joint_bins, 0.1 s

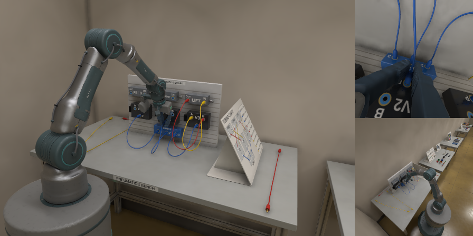R joints 6 26 102 7 30 -15, 652 -49 111, 36 2 -93, -7 100 0, 10. Torso joints 75. Base. Camera -523 -722 593, 85 43 -31, 46 -89 3

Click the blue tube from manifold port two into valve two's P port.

128 129 125 126 133 130 1 128 128 128 128
